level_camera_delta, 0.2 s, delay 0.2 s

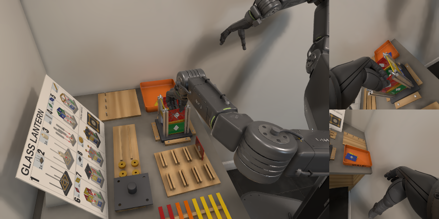R 283 444 961, 0 100 0, -85 0 53, 81, tips 13 -10 103, 18 89 104, 3 90 105, -11 90 102, -24 88 86. L 51 553 674, 0 100 0, 34 0 -94, 0, tips 13 -33 104, 17 -44 105, 3 -46 105, -11 -46 103, -23 -42 92. Base. Camera 695, -1 64 77, 100 1 0

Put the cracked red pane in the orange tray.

R500500500 L499467500500514500500t502489496i500504498m500504499r501504498l500500500 B500500500
